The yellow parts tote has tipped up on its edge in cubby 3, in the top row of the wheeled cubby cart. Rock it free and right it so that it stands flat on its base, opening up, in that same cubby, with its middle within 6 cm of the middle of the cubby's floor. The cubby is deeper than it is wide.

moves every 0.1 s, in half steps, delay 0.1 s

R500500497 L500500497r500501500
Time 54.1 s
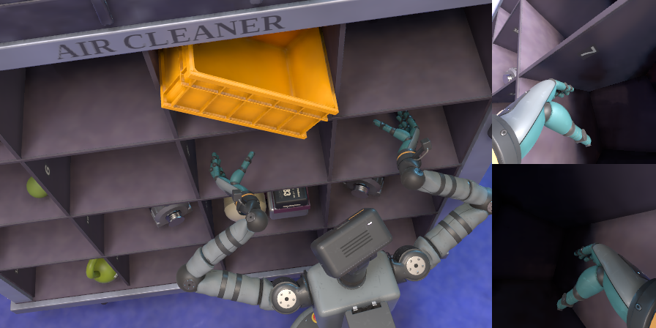C563 R572913491439504579573542554096t515488623i521606624m504606625r487607622l472604602e636937433 L459913463517502599593467485096t515512623i521394624m504394625r487393622l472396602e428937381

R500492487502498499500t500506501i500494501m500494500r500494500l500496502 L499492486502502496500t500496501i500505501m500505500r500505500l500503502
R500480473506496498500t500511501i500489501m500488500r500488500l500491504 L497480470506506488500r500505500
R497464452510494497500t500511501i500488501m500488500r500488500 L492464449510510480500t500496501i500506501m500505500r500505500l500503502
R494452435514492495500t500512500i500488500m500488500r500488500l500496502 L488452434512512473500t500494500i500505500m500505500r500505500l500504502
R494448425515492494500t500512500i500489500m500488500r500488500l501494503 L487448430513514470500t500494500i500505500m500505500r500505500
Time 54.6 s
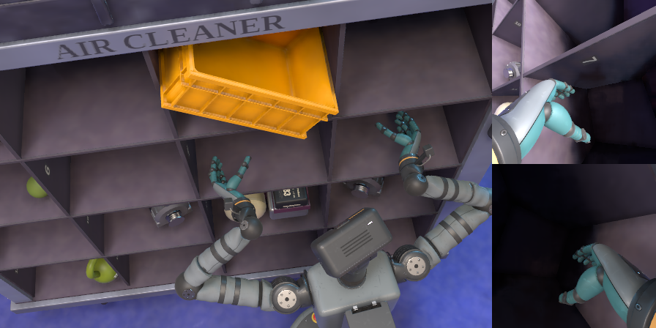C563 R572907484437501577572537558079t515500624i521593626m504594625r488594622l472596606e636936432 L458907455522495597588457478092t515507624i521401626m504399625r488399622l472399604e427939376

R492448423516492495500t500512500i500490500m500488500r500488500l501489503 L490448433514516469500t500495500i500504500m500505500r500505500l500503501
R492448426518490494500t500512500i500489500m500488500r500488500l500485502 L489448438514514469500t500495500i500504500m500505500r500505500
R494448425520488493500t500501500i500498500m500497500r500495500l500491500 L487446442514514469500t500494500i500504500m500505500r500505500
R495450424521490494500t500508499i500496499m500498499r500495500l500494500 L488446447514514469500t500495500i500504500m500505500r500505500l500504502
R494450422519490496500t500501500i500496500m500497500l500498500e495470484 L488448451514514469500t500495500i500504500m500505500r500505500l500509504
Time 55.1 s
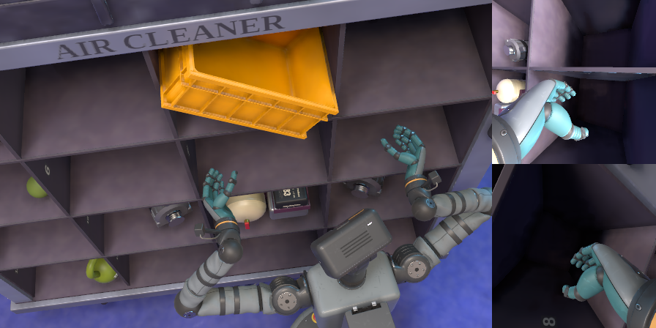C563 R569893463430493571568522570051t515514624i521579626m504579625r488578622l473581609e636929429 L454892438530475592568438461074t515498624i521409625m504408625r488408622l472403606e427942365

R494452422519488496500t500504500i500495500m500495500r500497500l500497500e502470473 L488448454514516469500t500495500i500504500m500505500r500505500l501514503
R494452419521488494500t500502500i500499500m500500501l500498500e503470470 L488446457514516469500t500495500i500504500m500505500r500505500l501509501
R493452420522488493500t501516497i500493498m500497499e498472477 L487446462514514469500t500495500i500504500m500505500r500505500l500504500
R491450424522488493500t500502500i500499500m500498500e490470483 L488448467514514469500t500495500i500505500m500505500r500505500l499504500
R487446430522488493500t500505500i500496500m500496500e485468486 L488448471516514471500t500495500i500505500m500505500r500505500l500505500
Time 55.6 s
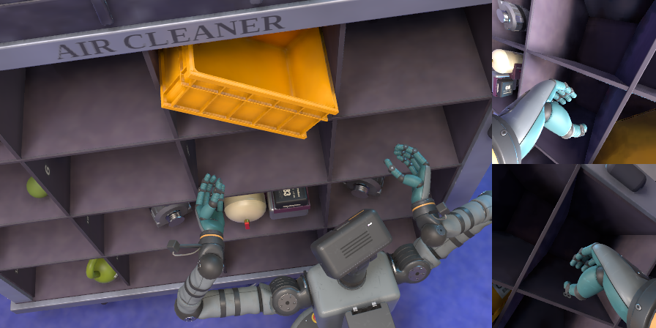C563 R567879441422484561561503579032t516525623i521572624m504575625r488575622l473577609e635920423 L450877426532454583540428444060t515490624i521415625m504416625r488416621l473417609e427942363

R481442434522488493500t499494501i500503501m500500501 L486448475516514471500t500496500i500505500m500505500r500505500
R474436442524488492500m500501500 L486448478514514469500t500496500i500505500m500505500r500505500l500504500
R466430451524488489500 L487446482514514469500t500496500i500505500m500505500r500505500l500505500
R460430463524490489500 L488446487514514469500t500496500i500505500m500505500r500505500l500505500
R451430474524492489500 L488446491514514469500t500496500i500505500m500505500r500505500l500505500
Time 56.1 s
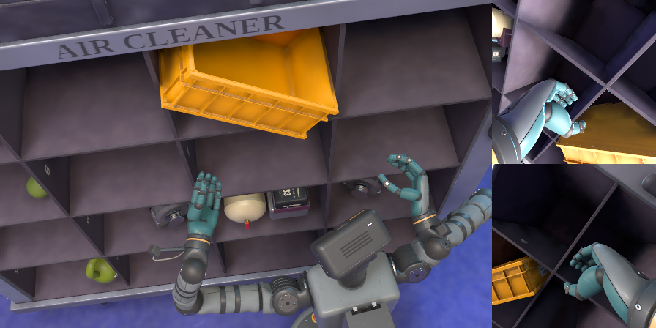C563 R558861425415480548551481584038t515521624i521574625m504574625r488575622l473577609e628910421 L446862420526435571510428431045t515484624i521423626m504424625r488424622l473425609e427939366

R444430485523492488500 L488448494514514469500t500496500i500505500m500505500r500505500l500505500e503482510
R440432493523494488500 L486446498514514469500t500496500i500505500m500505500r500505500l500505500e504482509
R438436497523496488500 L486446501514514469500t500496500i500506500m500505500r500505500l500505500
R435438504525498486500 L486446505514514469500t500496500i500506500m500505500r500505500l500505500
R434438509526500488500 L487446510514514469500t500496500i500506500m500505500r500505500l500505500
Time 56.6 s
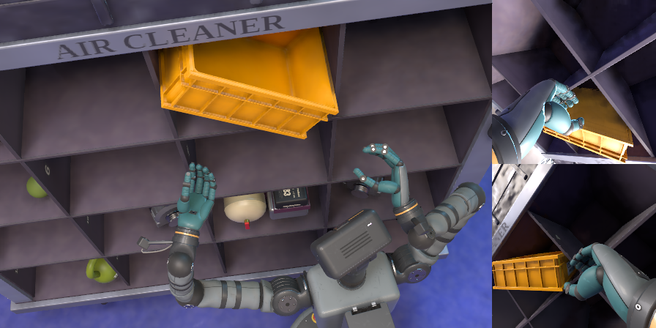C563 R541843422410482539543457579039t515520624i521574625m504574625r488575622l473577609e616900421 L441846420513420559480440423031t515478624i521432626m504432625r488432622l473433609e429933370

R433442510526500488500 L488446514514514469500t500495500i500506500m500505500r500505500l500505500
R432446513524500489500 L488448517516514471500t500495500i500506500m500505500r500505500l500505500
R436450515524502489500 L489448518514514472500t499495500i500506500m500505500r500505500l500505500
R448462514521502492500 L490456517512510476500t499495500i500506500m500505500r500505500l500505500
R466474508515500496500 L494468512510506483500t500495500i500506500m500505500r500505500l500505500
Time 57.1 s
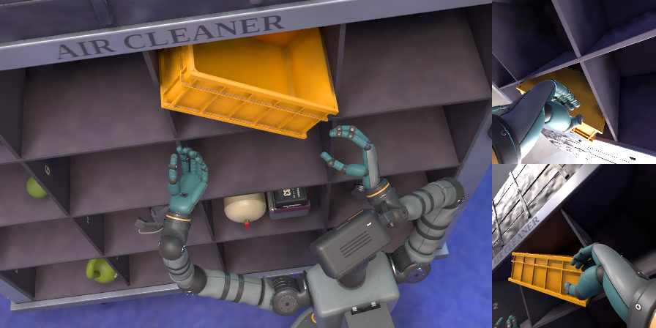C563 R522828426408485536536435566039t515520624i521574625m504574625r488575622l473577609e601894422 L435832424496412548454459421015t515471624i521441626m504440625r488440622l473441609e431927377

R484486505509500498500 L499482506504504489500t500495500i500506500m500505500r500505500l500505500
R497494500 Lt500495500i500506500m500505500r500505500
Lt500495500m500505500r500505500
L503500498t500495500m500504500l500501500
Lt500495500
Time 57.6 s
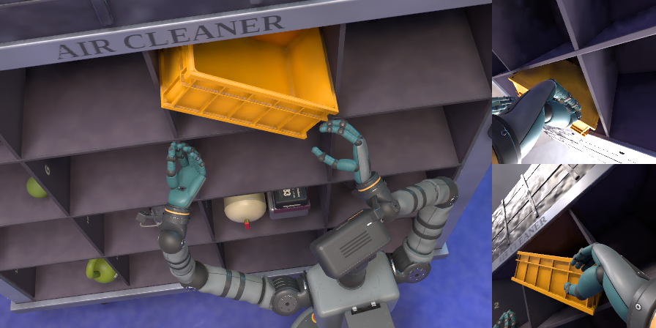C563 R518825427408485535535431563039t515520624i521574625m504574625r488575622l473577609e597893422 L434828426491411545450465421000t515463625i521449626m504448626r488448622l472447609e432925379

Lt500494500
Lt500494498i500503499m500502499
R506500498 L508496497t501487495i499508497m500504498
Lt501494497i500504498m500502499
Lt501497499i500503499m500501500
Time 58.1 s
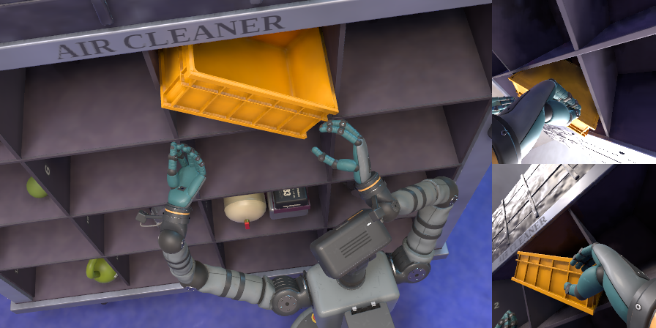C563 R518825427408485535535431563039t515520624i521574625m504574625r488575622l473577609e598893422 L435828426492411545450465421000t515458624i521449626m504451625r488449622l472447609e432925379

hold
L503500498
R505498496 L505498496
R505488496e497488502 L505488496e499490498
R505472496e498472504 L503472498e499474498
R503462498e498460501 L503460498e500462500
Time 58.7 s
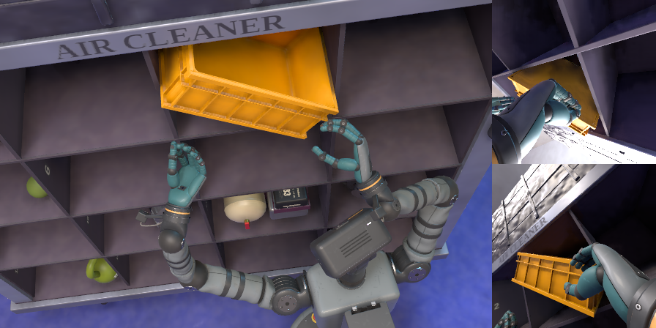C563 R518823427408485535536431563039t515520624i521574625m504574625r488575622l473577609e597892422 L435826426492411545450465421000t515459624i521449626m504451625r488449622l472447609e432924379

R503458498e498458501 L503456498e501458502
R504462499e501460502 L504460499e498462501
R504476499e501474502 L504474499e497478500
hold
R503498498
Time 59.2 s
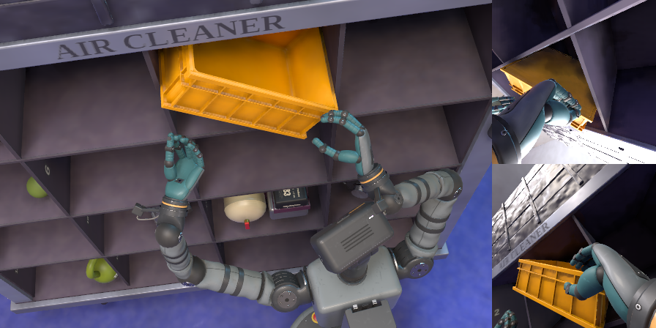C563 R518815427408485535535431563039t515520624i521574625m504574625r488575622l473577609e598882422 L435817426492411545450465421000t515459624i521449626m504451625r488449622l472447609e432914379

hold
L505498496
hold
R507502502 L504498499
R511504514498498501500 L502496506502502499500
R514508529494494502500 L500492517
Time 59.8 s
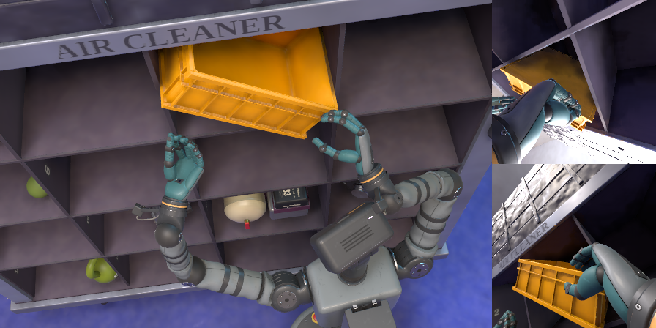C563 R519815427408485535535431563039t515520624i521574625m504574625r488575622l473577609e598882422 L435817426491411545450465421000t515459624i521449626m504451625r488449622l472447609e432914379

R518512544490492503500 L500490527503504498500
R516514551488490504500 L502486533503504498500
R506512551489490506500 L503482538503504498500
R490506540492492503500 L508480537503504498500
R478500524 L511478532
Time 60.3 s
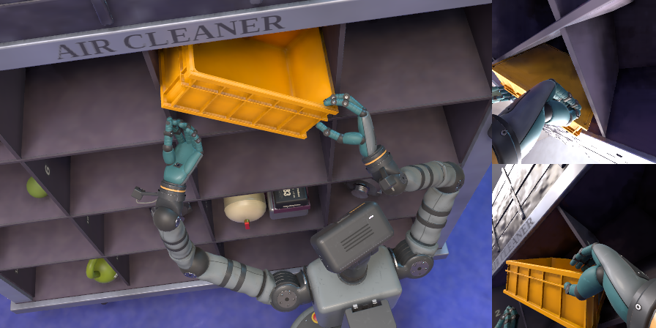C563 R521818440406484529532438572039t515520624i521574625m504574625r488575622l473577609e601887430 L434814435491410543446468422000t515459624i521449626m504451625r488449622l472447609e434911384

R471498514 L514480525
R470496507l499499500 L512482519
R477496502t500504500i500495500m500495500r500495500l499499500 L511488514
R484498499l499499500 L507492510
R490500497t500504500i500495500m500495500r500495500
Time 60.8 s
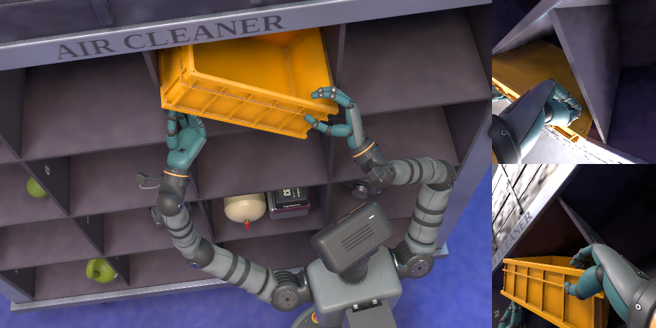C563 R514817443405485528532438572034t515522624i521571625m504572625r488572622l474578609e596887431 L437809441491410543445469422000t515459624i521449626m504451625r488449622l472447609e438907389

Rt500503500i500495500m500495500r500495500 L502498499
R498500497t500503500i500495500m500495500r500495500
Rt500503500i500497500m500495500r500494500
Rt500503500i500500499m500495500r500494500
Rt500503500i500501500m500495500r500494500
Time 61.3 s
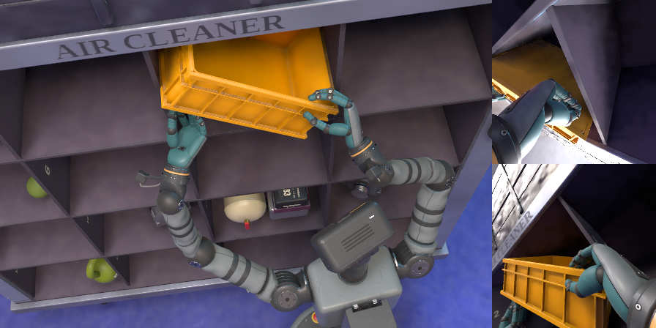C563 R513817444405485529532438572023t515527624i521567626m504564625r488564622l474578609e595886431 L437809442491410543445468422000t515459624i521449626m504451625r488449622l472447609e439906389

Rt500503500m500495500r500494500
Rt500503500m500495500r500494500
Rt500503500m500495500r500494500
Rt500503501m500495500r500494500
Rt500503501m500495500
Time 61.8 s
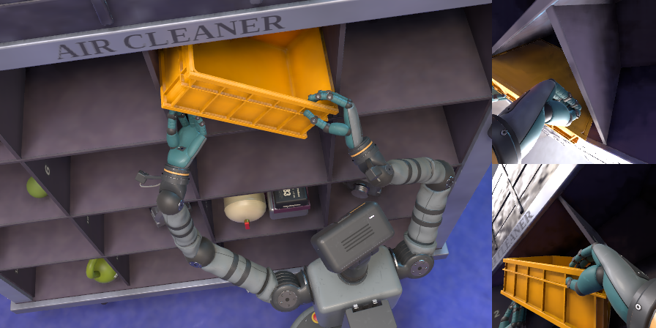C563 R513817443405485528532438572015t515531624i521568626m504556625r488554622l474578609e595886431 L437809442491410543445468422000t515459624i521449626m504451625r488449622l472447609e439906389

Rt500504500m500495500
Rt500506500m500499500
Rt500506499m500500499
Rt500506500
Rt500501499i500498499m500498499r500502500
Rt501511496i500492498m500495498l499498500
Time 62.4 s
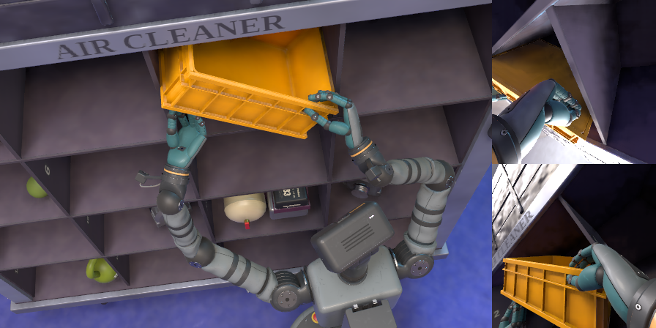C563 R513817443405485528532438572007t515538625i521568626m504554626r488551622l474578609e595886431 L437809442491410543445469422000t515459624i521449626m504451625r488449622l472447609e439906389

Rt503523490i500486496m501492496l499497501
Rt504531484i499482494m501490495l499496501 L502498496
R501502492t504529485 L503496490502502499500
R502502483499498506500l498497500 L505492484503504498500
R504502469497498510500t503528486 L508486471505506496500
R507502452498496511500l498496501 L512482456508508494500
